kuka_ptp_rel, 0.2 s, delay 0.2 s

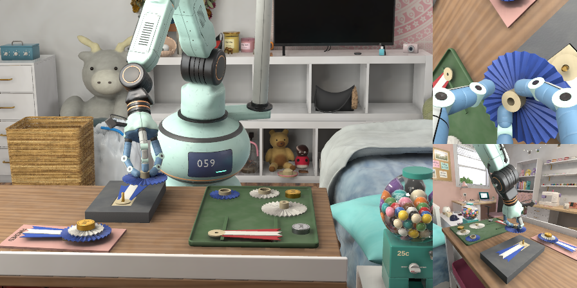R joints 35 27 113 86 23 70, 491 -269 118, 57 -2 -82, -82 4 -57, 27, tips 0 -21 147, 18 10 147, -19 11 147. Torso joints 241. Camera 2227 -486 599, -95 22 -23, 23 97 -2

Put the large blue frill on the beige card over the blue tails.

PTP_REL {A1 2.26, A2 2.24, A3 -1.27, A4 0.47, A5 1.35, A6 -2.47}
GRIP(24.0)
